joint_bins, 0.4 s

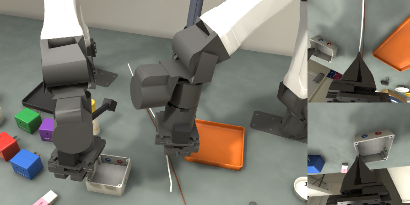R joints 35 26 93 48 95 22, 382 -72 29, 24 6 -97, -22 98 0, 1. L joints 45 6 116 47 94 72, 266 51 44, 18 -9 -98, -45 88 -16, 0. Camera 696 216 563, -69 -31 -65, -40 91 -1

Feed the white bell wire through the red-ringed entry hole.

128 128 128 128 128 128 0 173 105 166 79 123 146 0
